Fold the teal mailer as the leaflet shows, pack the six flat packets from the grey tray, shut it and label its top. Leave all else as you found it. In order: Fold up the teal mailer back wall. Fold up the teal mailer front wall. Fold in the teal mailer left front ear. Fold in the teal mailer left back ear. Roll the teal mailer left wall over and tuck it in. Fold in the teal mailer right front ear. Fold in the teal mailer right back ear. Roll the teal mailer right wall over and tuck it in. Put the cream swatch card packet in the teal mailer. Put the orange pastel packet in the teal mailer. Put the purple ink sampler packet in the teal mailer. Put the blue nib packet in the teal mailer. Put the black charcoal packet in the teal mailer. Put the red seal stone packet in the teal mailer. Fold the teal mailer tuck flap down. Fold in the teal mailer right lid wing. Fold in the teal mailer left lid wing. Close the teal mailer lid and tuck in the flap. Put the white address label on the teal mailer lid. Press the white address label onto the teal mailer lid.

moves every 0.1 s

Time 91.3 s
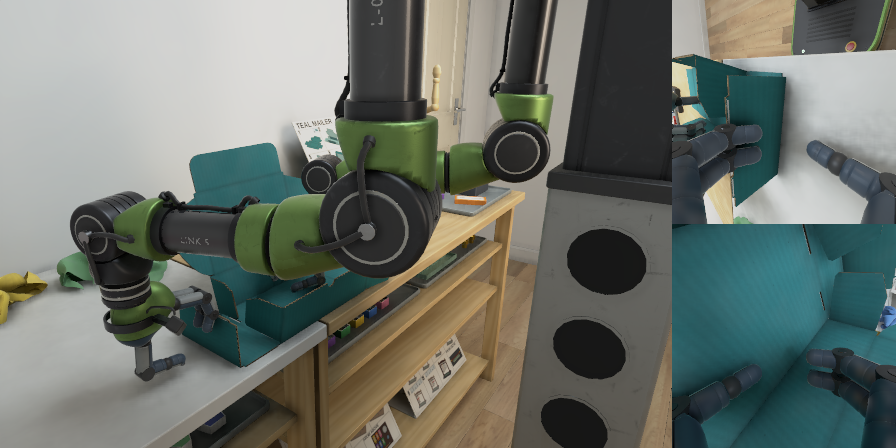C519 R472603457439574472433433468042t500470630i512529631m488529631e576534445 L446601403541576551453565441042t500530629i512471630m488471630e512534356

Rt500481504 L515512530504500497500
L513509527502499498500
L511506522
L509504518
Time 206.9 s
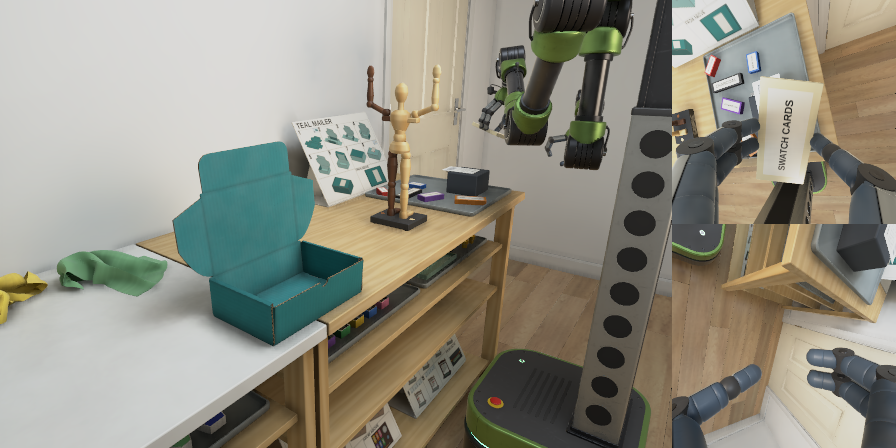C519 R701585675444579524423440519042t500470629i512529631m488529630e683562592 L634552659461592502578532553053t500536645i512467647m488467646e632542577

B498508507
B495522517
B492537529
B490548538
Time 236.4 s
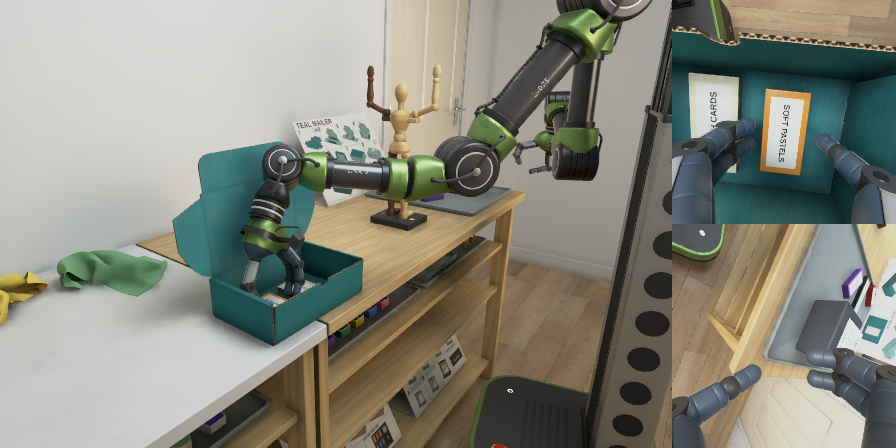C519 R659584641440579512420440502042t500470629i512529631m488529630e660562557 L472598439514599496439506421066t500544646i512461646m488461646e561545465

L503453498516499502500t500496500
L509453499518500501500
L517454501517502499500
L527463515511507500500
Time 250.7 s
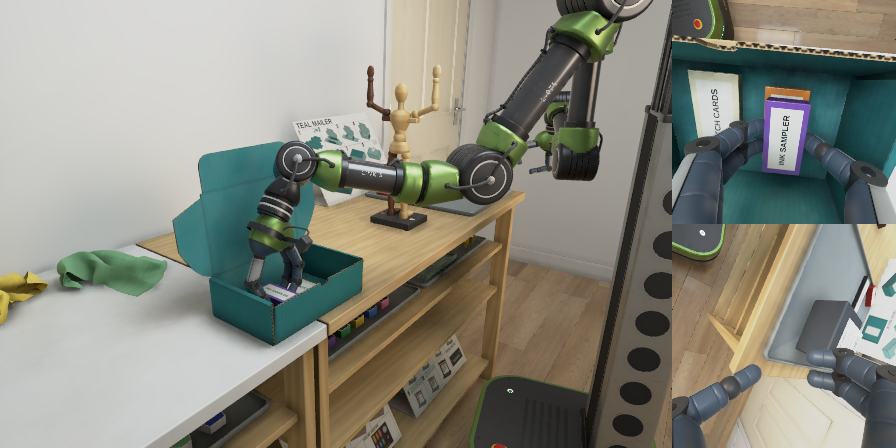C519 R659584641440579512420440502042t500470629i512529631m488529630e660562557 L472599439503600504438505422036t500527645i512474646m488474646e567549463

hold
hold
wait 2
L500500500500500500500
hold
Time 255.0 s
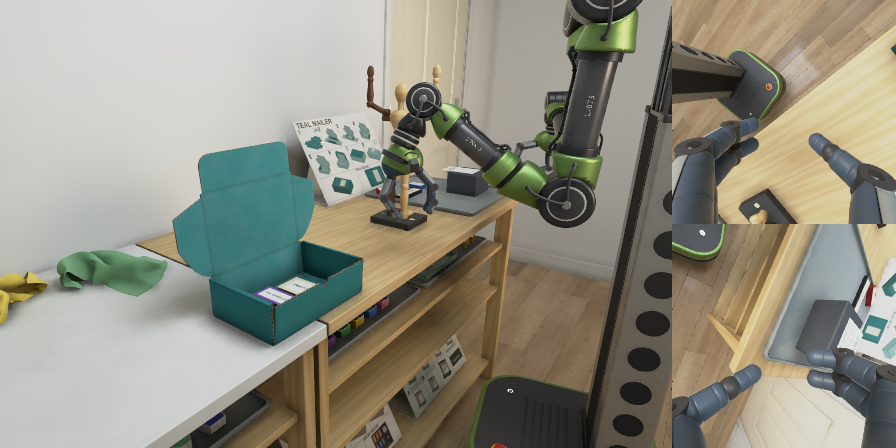C519 R659585641440579512420440502042t500470629i512529631m488529630e660562557 L544577498524597496403523492053t500535645i512466646m488466646e614563472

L551500544508520496500
L551501544508520496500
L551501544507520495500
L552501543507519495500
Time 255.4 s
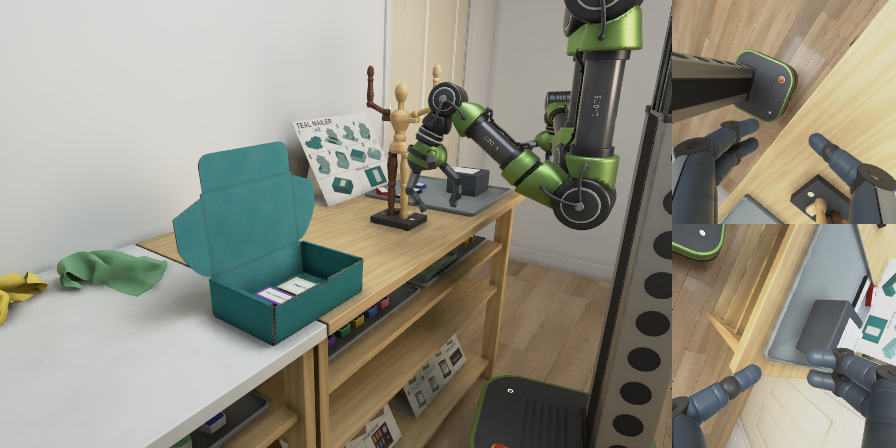C519 R659585641440579512420440502042t500470629i512529631m488529630e660562557 L561577513527596498405527517053t500535645i512466646m488466646e621563468

L552501543506518495500
L553502543506517495500
L553502543505516494500
L553503542503515494500
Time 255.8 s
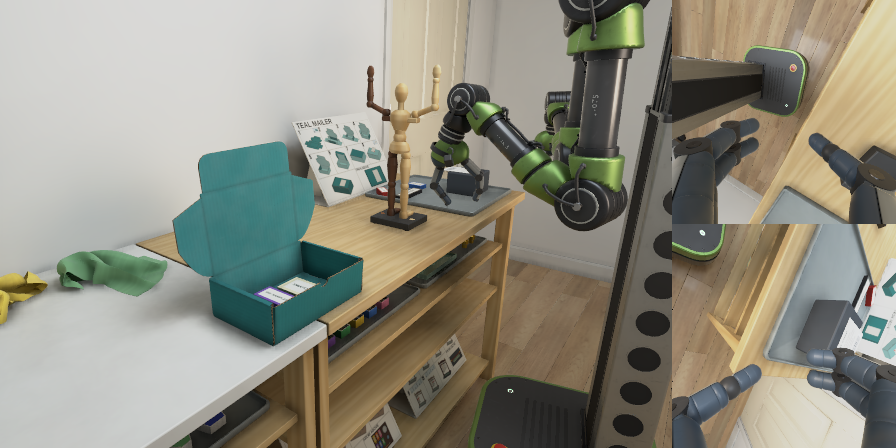C519 R659585641440579512420440502042t500470629i512529631m488529630e660562557 L579577528532595497412531537053t500535645i512466646m488466646e623563464

L553503542502513495500
L553503541501512496500
L540502531501508498500
L523501518
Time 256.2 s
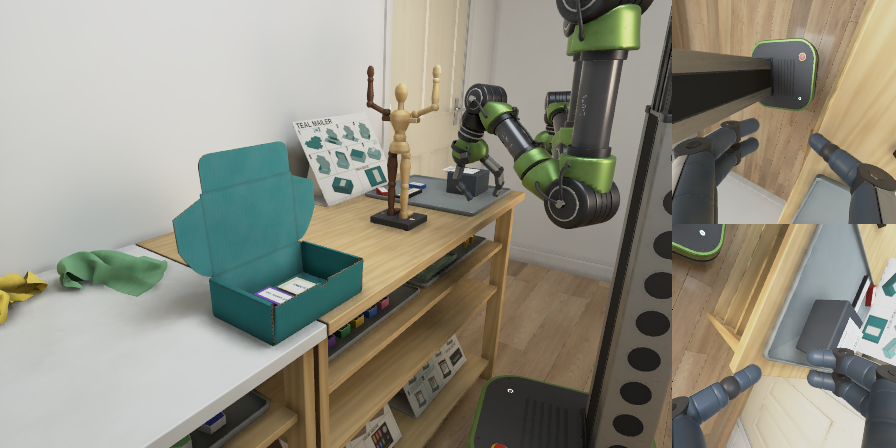C519 R659585641440579512420440502042t500470629i512529631m488529630e660562557 L595578540534594493419533548053t500535645i512466646m488466646e619563466

L509501507501501499500
hold
hold
hold
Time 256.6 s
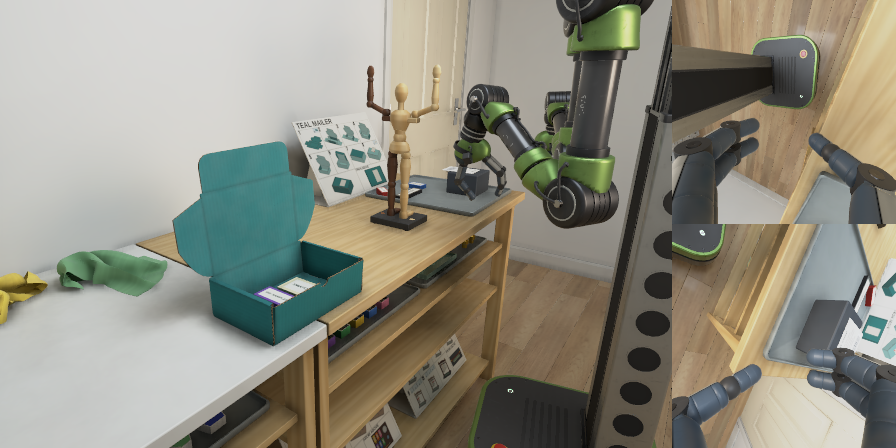C519 R659585641440579512420440502042t500470629i512529631m488529630e660562557 L596578541535593493419534548053t500535645i512466646m488466646e619563467

hold
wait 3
B500498500
B501489500
B501474500
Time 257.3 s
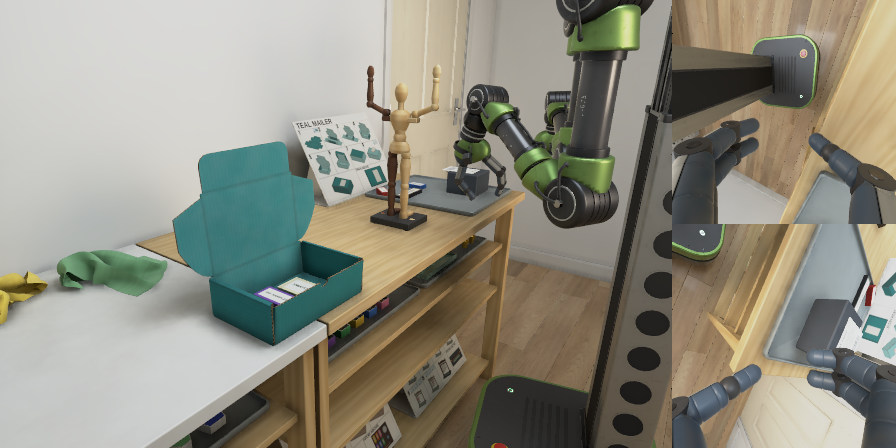C519 R660584642440579512420440502042t500470629i512529631m488529630e661562559 L596579542535593494419534549053t500535645i512466646m488466646e619563468

B502461500
L503500506 B502451500
B502446500
B502446500
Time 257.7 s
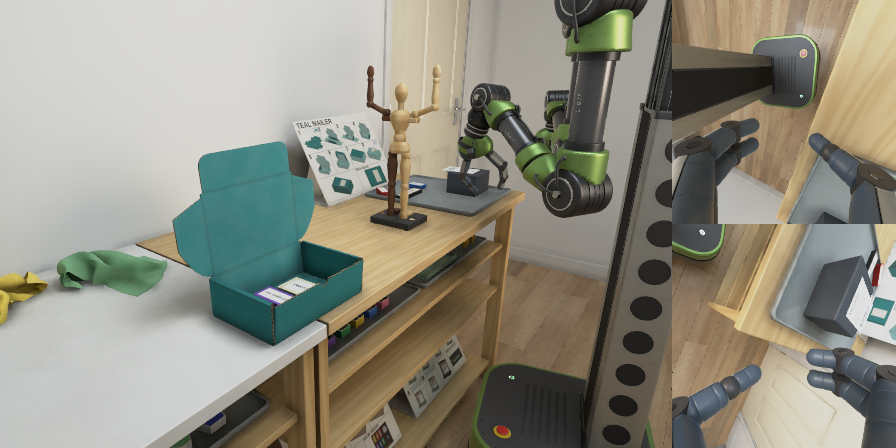C519 R668585661440579512420440502042t500470629i512529631m488529630e668562577 L604579561535593493419534548053t500535645i512466646m488466646e627563487

B502452499
B502462499
B501476500
B501490500
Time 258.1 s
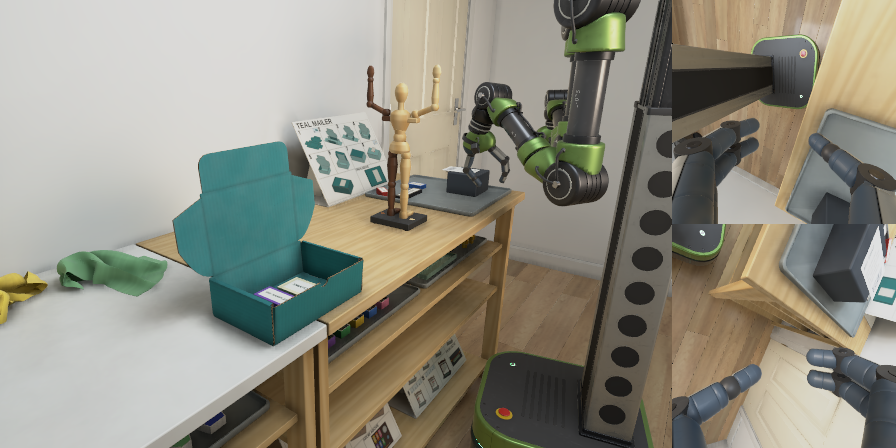C519 R675585677440579512421439502042t500470629i512529631m488529630e675562592 L611579577535593493419534548053t500535645i512466646m488466646e633563502

hold
hold
hold
hold
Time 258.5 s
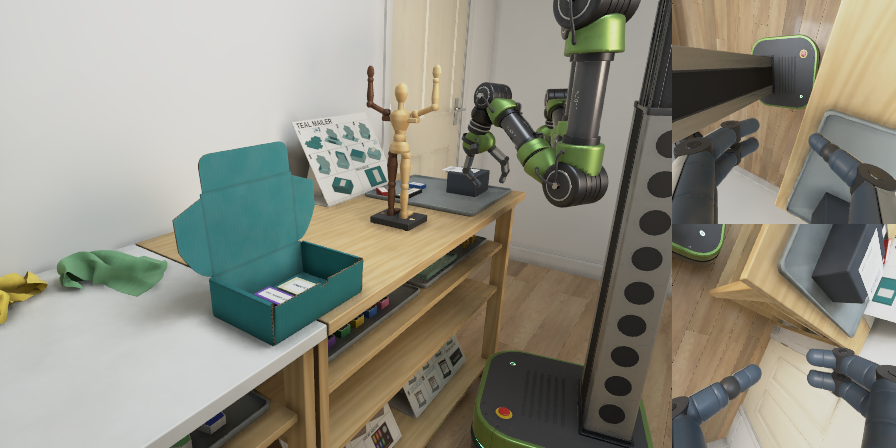C519 R674584676440579512420440502042t500470629i512529631m488529630e675562593 L610579576535593494419534549053t500535645i512466646m488466646e633563502

hold
hold
hold
hold
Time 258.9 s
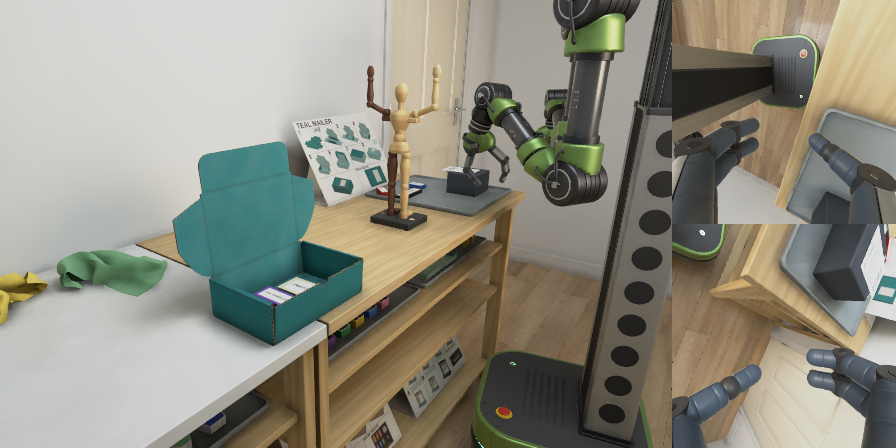C519 R674585677440579512420439502042t500470629i512529631m488529630e675562593 L611579577535593493419534549053t500535645i512466646m488466646e633563503

L492500518498500499500t500505500i500495500m500495500
L483501538496499498500t500511500i500489500m500489500
L476501554494499497500
L474501559492499497500
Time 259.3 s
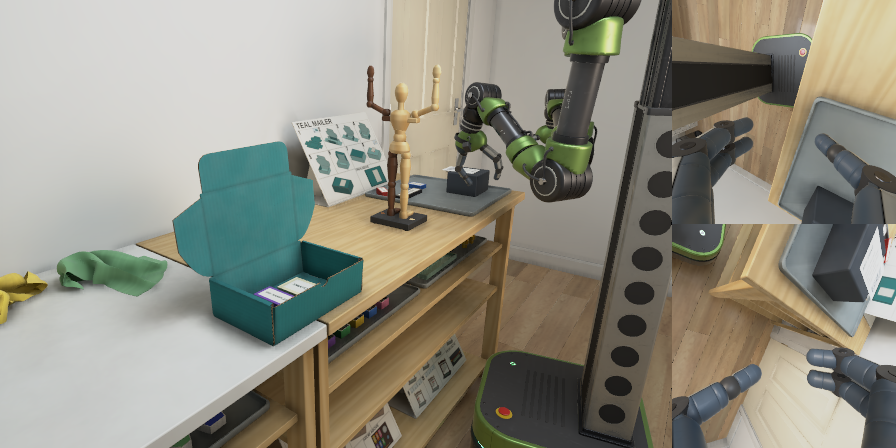C519 R674584677440579512420439502042t500470629i512529631m488529630e675562593 L606579587537592490420537547070t500544645i512457647m488457646e628563515

L474501559491500498500
L475500558490501499500
L476499558490503500500
L476498558491503501500
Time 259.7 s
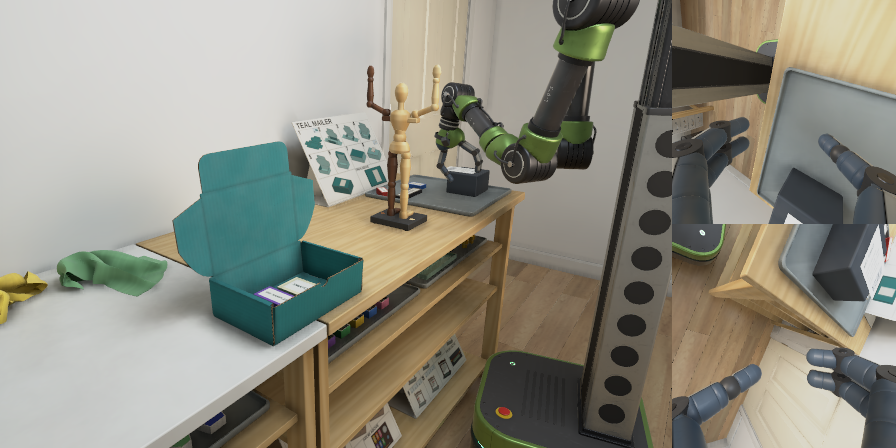C519 R674585677440579512420440502042t500470629i512529631m488529630e675562593 L597580607539589478421545543074t500546645i512455646m488455646e619557538

L476498559492504502500
L476499559493505502500
L477499558495506503500
L477499558497506503500
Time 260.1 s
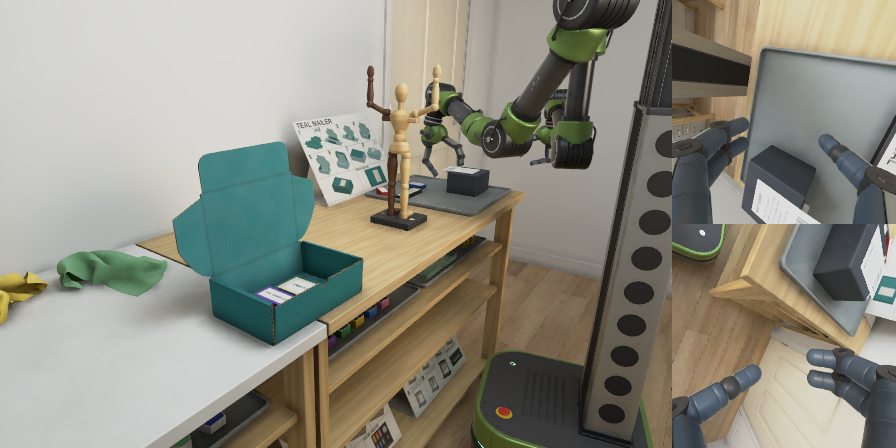C519 R674585677440579512420440502042t500470629i512529631m488529630e675562593 L589579627536587467423548542074t500546645i512455646m488455646e612544560

L477499557500507504500
L477500557503508504500
L477500557507508505500
L477500557511508505500
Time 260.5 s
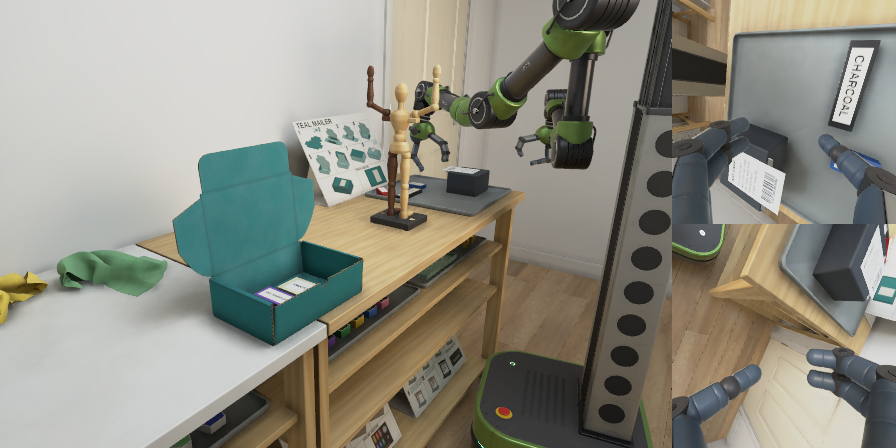C519 R674585677440579512420440502042t500470629i512529631m488529630e675562593 L581580647530589465425545549074t500546645i512455646m488455646e606527577

L477499556515508504500
L478499553517507504500
L484499537514505503500
L491499519509502502500
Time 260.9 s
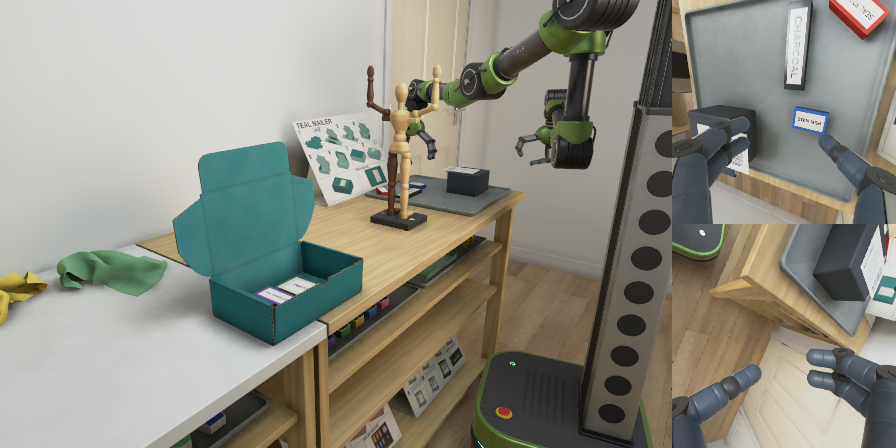C519 R674585677440579512420440502042t500470629i512529631m488529630e675562593 L573579665524594476429534561074t500546645i512455646m488455646e602509587

L497500506
hold
hold
hold
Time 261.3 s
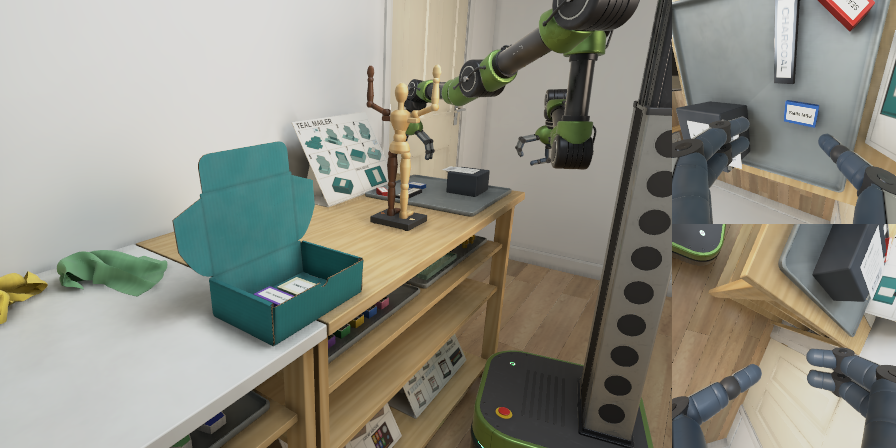C519 R674585677440579512420440502042t500470629i512529631m488529630e675562593 L572580667523595480429531563074t500546645i512455646m488455646e602509587

hold
hold
L501498497
hold
hold
